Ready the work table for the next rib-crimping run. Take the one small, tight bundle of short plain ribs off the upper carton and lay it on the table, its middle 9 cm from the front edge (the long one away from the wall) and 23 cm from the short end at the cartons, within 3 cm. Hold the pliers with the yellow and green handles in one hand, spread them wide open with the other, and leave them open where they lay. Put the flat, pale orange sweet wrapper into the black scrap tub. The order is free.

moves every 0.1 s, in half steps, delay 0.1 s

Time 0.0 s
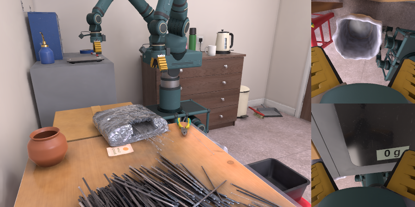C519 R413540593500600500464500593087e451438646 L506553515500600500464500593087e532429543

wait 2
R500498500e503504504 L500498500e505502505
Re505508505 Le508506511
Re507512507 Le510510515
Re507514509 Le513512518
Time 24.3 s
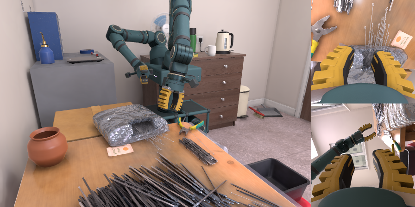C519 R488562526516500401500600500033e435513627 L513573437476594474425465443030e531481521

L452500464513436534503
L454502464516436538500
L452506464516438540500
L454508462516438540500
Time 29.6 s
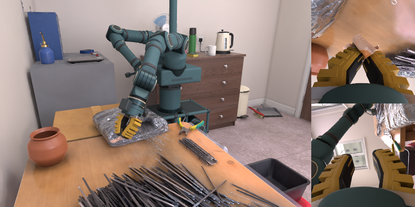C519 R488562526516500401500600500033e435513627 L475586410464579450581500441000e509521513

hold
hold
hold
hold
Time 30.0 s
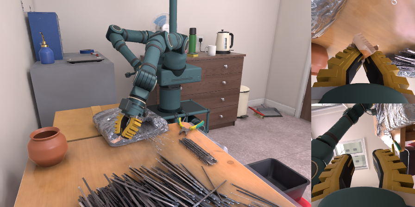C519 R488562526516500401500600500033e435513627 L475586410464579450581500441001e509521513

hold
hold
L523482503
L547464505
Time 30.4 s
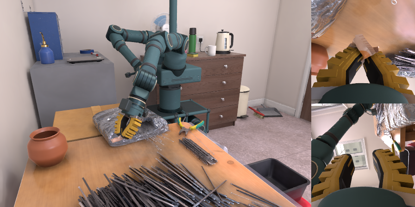C519 R488562526516500401500600500033e435513627 L475586410464579450581500441001e509521513

L570448508
L584450510500498500500
L597460512500492500500
L603476515500486500500
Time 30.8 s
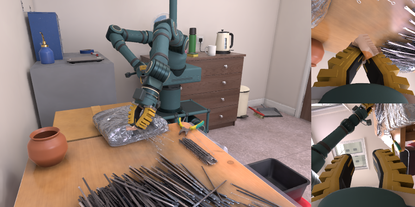C519 R488562526516500401500600500033e435513627 L489576412464579449581500442001e515505514

L606490517500482500500
L606502519500482500500
L602508520498482502500
L606510519498480500500
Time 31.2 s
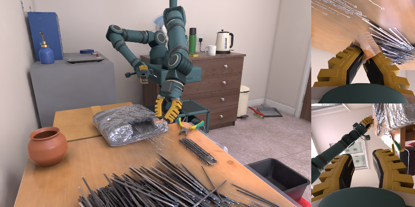C519 R488562526516500401500600500033e435513627 L512573415470578445588500452001e526493516

L608508519500480500500
L604508519498482500500
L608514519498480500500
L604516517498480500500
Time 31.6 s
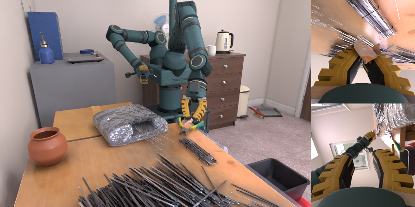C519 R488562526516500401500600500033e435513627 L536575420479577440594500466001e539488517

L602524518500480500500
L603530515498478500500
L599540514498478500500
L599544512498478500500
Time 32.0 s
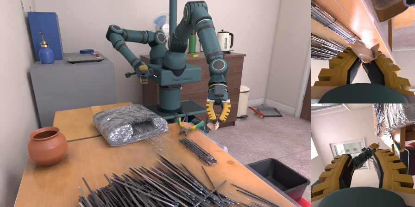C519 R488562526516500401500600500033e435513627 L558580423488576436598500481001e550489518

L596546510498478500500
L598548510498476500500
L594548511498478500500
L594552511498478500500
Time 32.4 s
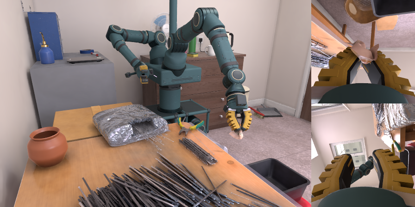C519 R488562526516500401500600500033e435513627 L580591426499575434600500498001e562496517

L584560508498478500500
L576572505498478498500
L556584498498484498500
L542596496500490500500
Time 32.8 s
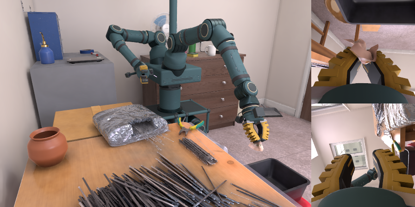C519 R488562526516500401500600500033e435513627 L598604428510575434599500515001e570509516

L527604492500492500500
L521606489498492500500
L514598488498492500500
L510590488500494498500
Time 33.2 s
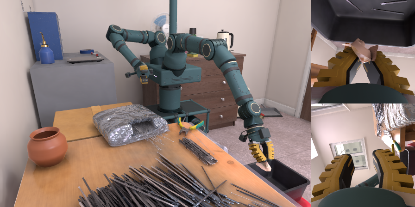C519 R488562526516500401500600500033e435513627 L606626427514574435598500522001e573533516

L503564490
L495542493500500500530
L495520497
hold
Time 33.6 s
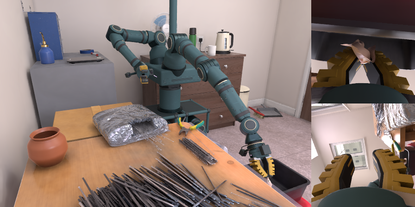C519 R488562526516500401500600500033e435513627 L608641425516575436597500525001e568556519

L498500498
hold
hold
hold
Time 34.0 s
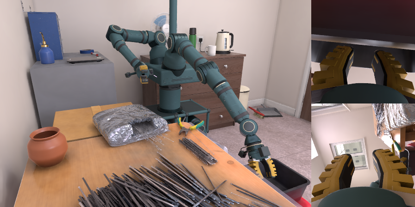C519 R488562526516500401500600500033e435513627 L607642425516575435597500525031e567558519

hold
hold
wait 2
L503478506
L500456512500500500504
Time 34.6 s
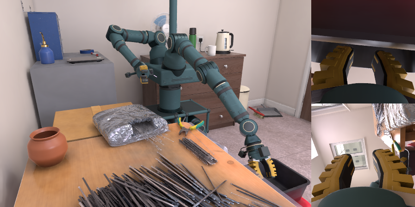C519 R488562526516500401500600500033e435513627 L607642425516575435597500525031e567558519

L492442513e528394484
L488442514e515402490
L490444516e490416485
Re500498500 L489434520500502500503e469410484
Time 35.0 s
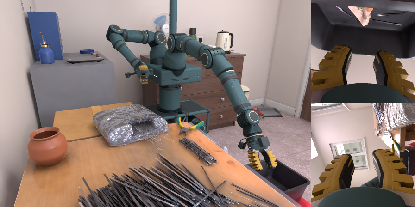C519 R488562526516500401500600500033e435513627 L606631428517574435597500525037e572537516

L486418526
L483410537500500500506
L478408542
L476420542502498500503
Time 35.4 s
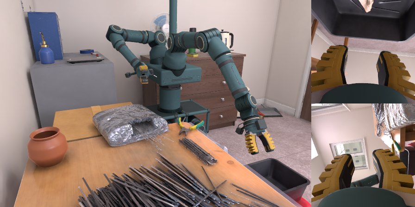C519 R488562526516500401500600500033e435513626 L603614433516574435597500524049e564515513

L477436538
L482458527
hold
L498496502
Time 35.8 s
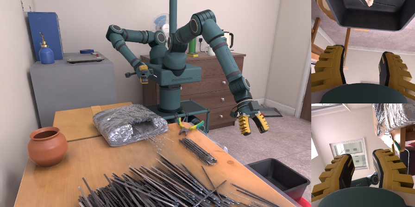C519 R488562526516500401500600500033e435513626 L598600441517574435597500525053e557498515

hold
hold
hold
hold
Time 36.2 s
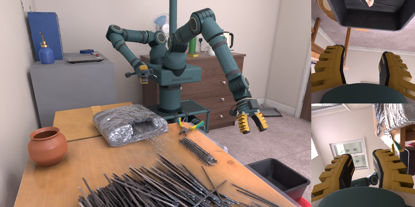C519 R488562526516500401500600500033e435513627 L598599442517574435597500525053e557497515

hold
hold
hold
hold
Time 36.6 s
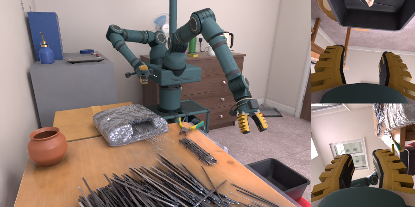C519 R488562526516500401500600500033e435513627 L598599442517574435597500525053e557497515

hold
hold
hold
hold
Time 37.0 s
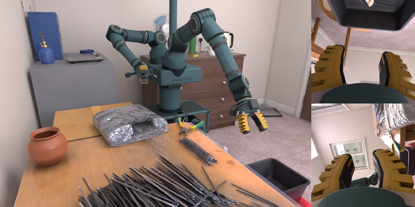C519 R488562526516500401500600500033e435513627 L598599442517574435597500525053e557497515

done
